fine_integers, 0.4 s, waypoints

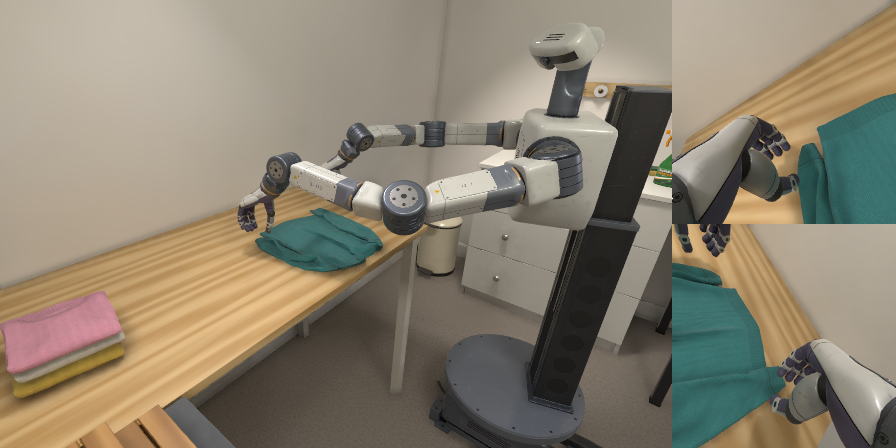R 696 12 860, -1 0 -100, 97 24 -1, 27, tips 15 26 124, 21 68 125, 4 69 125, -12 69 122, -27 71 109. L 787 306 848, 0 0 -100, -100 9 0, 34, tips 15 -22 125, 21 -72 126, 4 -71 125, -12 -72 122, -28 -74 109. Base. Camera 231 1142 1315, 33 -85 -42, -93 -36 1
69584,1165,86000,-19286,-24697,140,2748,1469,2581,12418,2082,6794,12547,397,6864,12543,-1224,6873,12180,-2749,7113,10917,78682,30605,84832,21229,-23147,18,3447,1478,-2194,12459,2098,-7154,12575,420,-7128,12539,-1245,-7170,12167,-2783,-7380,10939,0,0,0

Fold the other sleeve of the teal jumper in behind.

73352,15,81346,-19600,-24497,61,2757,1480,2549,12425,2080,6785,12504,400,6857,12546,-1228,6934,12183,-2742,7098,10916,79437,29457,81329,21032,-23312,-18,3460,1488,-2183,12458,2095,-7160,12573,440,-7105,12522,-1241,-7157,12162,-2717,-7320,10877,-4,0,2
